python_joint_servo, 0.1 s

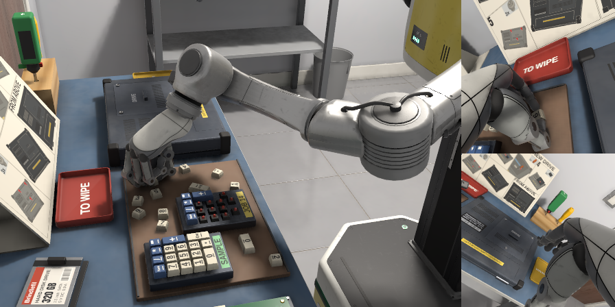R joints 92 71 -59 113 -101 87 -117, 562 -179 257, 0 0 -100, 100 0 0, 104, tips 9 -10 133, 25 112 135, 7 113 135, -11 113 131. L joints 66 39 -65 88 39 -85 86, 779 173 10, 0 0 -100, -91 -42 0, 6, tips 17 -35 121, 18 -67 122, 7 -48 75, -11 -44 67. Torso joints 610. Camera 827 956 569, -21 -82 -54, -97 23 2
right.servo_j([1.606, 1.233, -1.033, 1.967, -1.760, 1.523, -2.042])
right.gripper.move(0.104)
right.move_thumb(0.009, -0.010, 0.133)
right.move_index(0.025, 0.112, 0.135)
right.move_middle(0.007, 0.113, 0.135)
right.move_ring(-0.011, 0.113, 0.131)
left.servo_j([1.156, 0.678, -1.141, 1.530, 0.673, -1.488, 1.505])
left.gripper.move(0.006)
left.move_thumb(0.017, -0.035, 0.121)
left.move_index(0.018, -0.067, 0.122)
left.move_middle(0.007, -0.048, 0.075)
left.move_ring(-0.011, -0.044, 0.067)
torso.move(0.610)

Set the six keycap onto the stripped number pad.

left.gripper.move(0.013)
left.move_thumb(0.016, -0.029, 0.122)
left.move_index(0.017, -0.072, 0.124)
left.move_middle(0.007, -0.047, 0.080)
left.move_ring(-0.011, -0.044, 0.071)
